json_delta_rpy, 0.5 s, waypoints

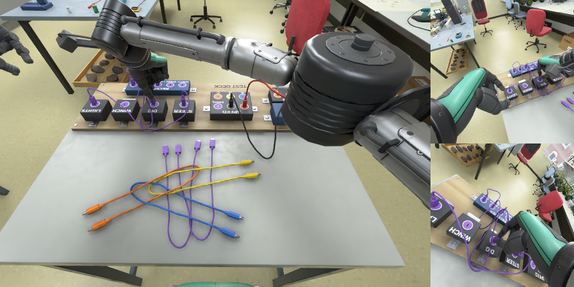R 601 174 85, 0 0 -100, 100 0 0, 0, tips 16 38 123, 17 53 125, 6 44 68, -10 41 60, -21 40 55. L 522 383 212, 0 -46 -89, -100 1 -1, 13, tips 15 -27 124, 15 -66 125, 6 -43 74, -10 -40 66, -21 -39 59. Base. Head 0 40. Camera 161 0 400, 64 0 -77, 0 -100 0

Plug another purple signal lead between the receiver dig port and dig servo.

{"right": {"position": {"x": -1.0, "y": 0.4, "z": -7.9}, "rotation": {"roll": 0.7, "pitch": 0.1, "yaw": -0.2}, "thumb": {"thumb_x": 1.2, "thumb_y": 14.7, "thumb_z": -5.0}, "index": {"index_x": 2.1, "index_y": -14.0, "index_z": -6.1}, "middle": {"middle_x": 0.0, "middle_y": 1.1, "middle_z": -3.9}, "ring": {"ring_x": -0.6, "ring_y": 1.7, "ring_z": -3.4}, "little": {"little_x": -0.4, "little_y": 1.1, "little_z": -3.4}}, "left": {"position": {"x": 0.7, "y": 0.2, "z": -0.3}, "thumb": {"thumb_x": -0.1, "thumb_y": 0.1, "thumb_z": 0.3}, "index": {"index_x": -0.7, "index_y": 0.5, "index_z": 0.1}, "middle": {"middle_x": 0.4, "middle_y": 0.1, "middle_z": -0.8}, "ring": {"ring_x": 0.0, "ring_y": 0.0, "ring_z": 0.1}, "little": {"little_x": 0.5, "little_y": -0.9, "little_z": -0.3}}, "base": {"forward": 0.4, "left": 0.9, "turn_left": 0.0}, "head": {"pan": 0.2, "tilt": -0.1}}
